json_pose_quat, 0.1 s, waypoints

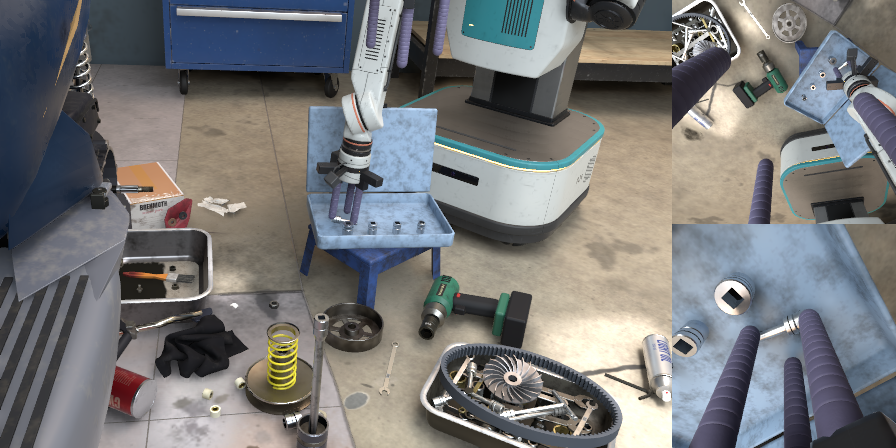R 582 -97 154, 4 -7 -100, 79 -62 7, 40. L 725 82 585, 0 0 -100, -2 -100 0, 114. Camera 1700 626 862, -73 -48 -48, -59 81 7
{"right": {"position": [0.582, -0.097, 0.154], "rotation": [0.037, 0.899, 0.437, 0.002], "gripper": 0.040}, "left": {"position": [0.725, 0.082, 0.585], "rotation": [0.000, 1.000, -0.009, -0.002], "gripper": 0.114}}

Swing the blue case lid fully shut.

{"right": {"position": [0.587, -0.105, 0.184], "rotation": [0.039, 0.899, 0.437, 0.003]}, "left": {"position": [0.709, 0.070, 0.575], "rotation": [0.000, 1.000, 0.000, 0.000], "gripper": 0.107}}
